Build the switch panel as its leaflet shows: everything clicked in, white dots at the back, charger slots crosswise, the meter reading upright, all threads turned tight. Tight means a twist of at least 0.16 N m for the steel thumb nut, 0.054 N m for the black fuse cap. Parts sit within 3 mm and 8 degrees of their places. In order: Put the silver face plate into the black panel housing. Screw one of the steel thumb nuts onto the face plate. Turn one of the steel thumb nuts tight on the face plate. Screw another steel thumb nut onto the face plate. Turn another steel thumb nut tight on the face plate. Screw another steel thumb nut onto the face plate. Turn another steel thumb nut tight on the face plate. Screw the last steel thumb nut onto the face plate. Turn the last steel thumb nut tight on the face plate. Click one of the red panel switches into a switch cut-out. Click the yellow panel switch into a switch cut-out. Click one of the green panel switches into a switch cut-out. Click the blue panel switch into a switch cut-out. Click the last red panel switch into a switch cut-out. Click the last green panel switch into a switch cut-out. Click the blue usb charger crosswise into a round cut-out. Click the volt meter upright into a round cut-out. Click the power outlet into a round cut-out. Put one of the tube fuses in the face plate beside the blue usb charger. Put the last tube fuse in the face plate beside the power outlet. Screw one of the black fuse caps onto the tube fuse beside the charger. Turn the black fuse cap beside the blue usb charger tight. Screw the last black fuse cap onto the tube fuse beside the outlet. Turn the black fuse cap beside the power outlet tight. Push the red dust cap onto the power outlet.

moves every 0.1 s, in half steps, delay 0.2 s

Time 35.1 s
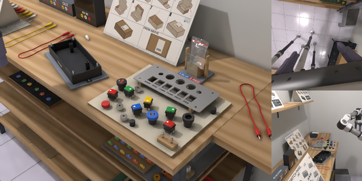C536 R402603438501600500591499459110e377568521

hold
E510500
E535501
E569502
E599503
E614504
E609504
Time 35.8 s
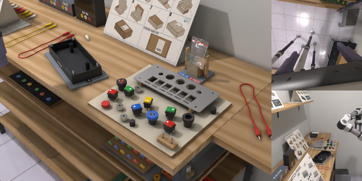C536 R402603438501600500591499459110e377568521

E584503
hold
hold
hold
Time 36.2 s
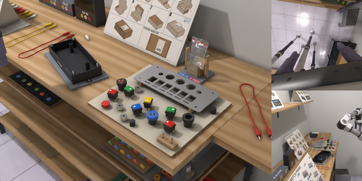C536 R402603438501600500591499459110e377568521

hold
hold
hold
hold
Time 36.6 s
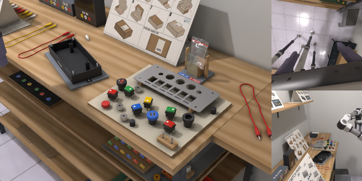C536 R402603438501600500591499459110e377568521

B501499498
B503494493
B506486485
B510477477
B513470469
B515464463
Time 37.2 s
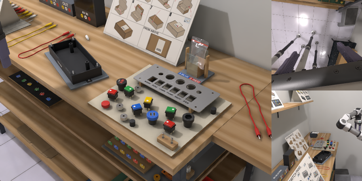C536 R406603435501600499590499457110e382568520

B516460458
B517457456
B518457456
B518459457
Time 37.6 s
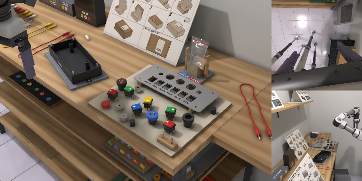C536 R425603424501600499585499448110e408568511

B516462460
B514466464
B511472471
B509480479
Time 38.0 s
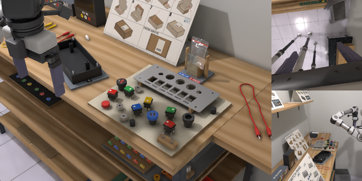C536 R445603409501600499578499438110e438568497

B505489488
hold
hold
hold
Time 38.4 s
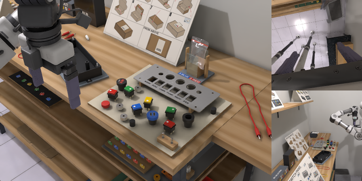C536 R453604401500600499575499434110e453568488

hold
hold
R515510519501500501479
R533520544
